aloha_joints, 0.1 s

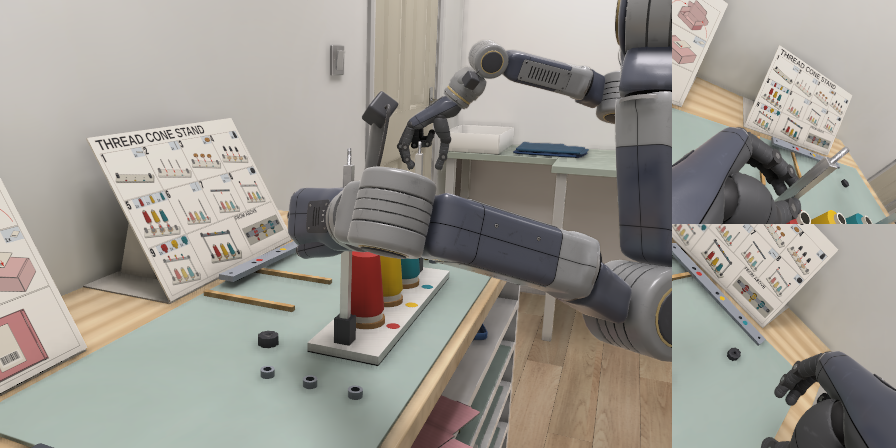R joints 75 67 -82 107 59 -68 18, 488 -289 170, 0 0 -100, 98 20 0, 41, tips 15 19 125, 24 75 125, 6 75 125, -10 40 66, -21 39 60. L joints 80 17 -37 96 85 -94 9, 421 273 189, 7 -95 -32, -100 -9 4, 6, tips 15 -35 125, 24 -55 126, 7 -56 125, -10 -42 56, -22 -42 51. Torso joints 621. Base. Camera 117 961 372, 40 -88 -25, -91 -42 0
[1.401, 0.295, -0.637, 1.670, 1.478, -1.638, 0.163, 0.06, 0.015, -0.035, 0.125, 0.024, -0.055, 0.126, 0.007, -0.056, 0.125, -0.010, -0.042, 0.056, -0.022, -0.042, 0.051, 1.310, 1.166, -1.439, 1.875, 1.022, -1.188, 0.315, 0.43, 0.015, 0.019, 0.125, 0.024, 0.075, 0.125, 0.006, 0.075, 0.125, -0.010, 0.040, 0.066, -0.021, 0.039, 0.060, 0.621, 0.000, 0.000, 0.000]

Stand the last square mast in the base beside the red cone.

[1.389, 0.303, -0.639, 1.627, 1.487, -1.638, 0.136, 0.00, 0.018, -0.060, 0.115, 0.021, -0.042, 0.121, 0.006, -0.047, 0.120, -0.011, -0.043, 0.056, -0.022, -0.042, 0.051, 1.310, 1.166, -1.439, 1.875, 1.022, -1.188, 0.314, 0.43, 0.015, 0.019, 0.125, 0.024, 0.075, 0.125, 0.006, 0.075, 0.125, -0.010, 0.040, 0.067, -0.021, 0.038, 0.059, 0.621, 0.000, 0.000, 0.000]
